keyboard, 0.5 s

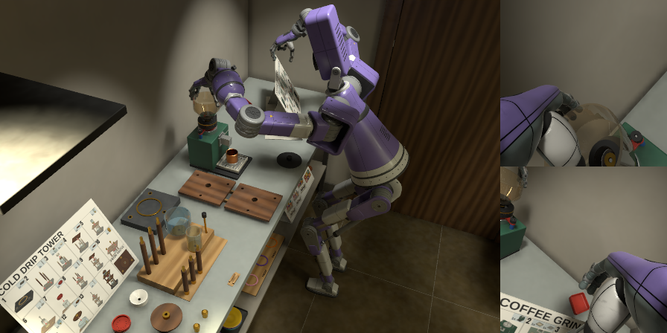R 160 929 1937, 0 100 0, -97 0 25, 61, tips 15 9 125, 24 84 125, 7 85 126, -10 41 66. L -184 989 1650, 0 100 0, 78 0 -63, 96, tips 15 21 118, 22 -108 122, 4 -104 126, -12 -103 122. Base. Camera 1313, 0 64 77, 100 -1 0

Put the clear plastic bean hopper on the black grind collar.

R> x1 L> f9 w1 i1
